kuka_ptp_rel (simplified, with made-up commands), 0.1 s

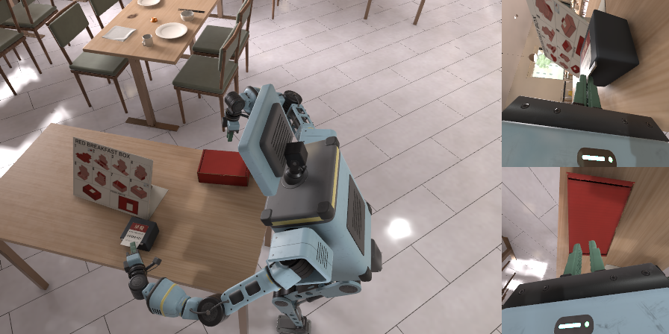R joints 110 69 -60 114 93 -102 19, 465 -355 223, 14 8 -99, -43 90 1, 15. L joints 83 33 -52 53 139 -44 0, 733 212 81, 56 -81 -17, -8 15 -98, 1. Torso joints 373. Base. Camera 95 809 1410, 15 -64 -76, -98 -22 0

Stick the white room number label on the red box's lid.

L: GRIP(0.5)
